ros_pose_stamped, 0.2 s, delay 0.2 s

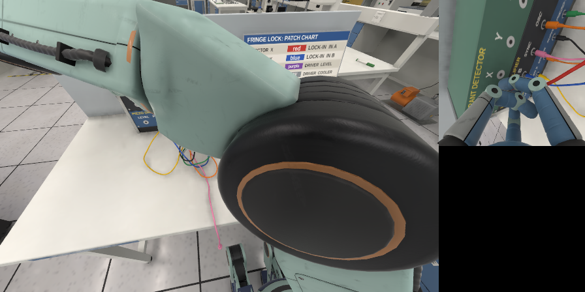R 541 350 1071, 74 -22 -63, -61 19 -77, 19, tips 0 28 100, -4 -11 132, -5 10 144. Base. Head -9 49. Camera 96 198 1276, 65 -10 -75, -15 -99 0
pose: {position: {x: 0.5412, y: 0.3502, z: 1.0712}, orientation: {x: -0.539, y: 0.726, z: -0.342, w: 0.258}}
gripper: {position: 0.0187}
thumb: {thumb_x: 0.0000, thumb_y: 0.0284, thumb_z: 0.1002}
index: {index_x: -0.0044, index_y: -0.0115, index_z: 0.1317}
middle: {middle_x: -0.0055, middle_y: 0.0101, middle_z: 0.1440}
base: {forward: 0.0000, left: 0.0000, turn_left: 0.000}
head: {pan: -0.150, tilt: 0.851}

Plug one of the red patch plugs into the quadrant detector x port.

pose: {position: {x: 0.5324, y: 0.3495, z: 1.0731}, orientation: {x: -0.538, y: 0.726, z: -0.342, w: 0.258}}
gripper: {position: 0.0035}
thumb: {thumb_x: 0.0000, thumb_y: 0.0283, thumb_z: 0.1002}
index: {index_x: -0.0087, index_y: -0.0029, index_z: 0.1331}
middle: {middle_x: 0.0059, middle_y: -0.0021, middle_z: 0.1340}
base: {forward: 0.0000, left: 0.0001, turn_left: 0.000}
head: {pan: -0.153, tilt: 0.851}
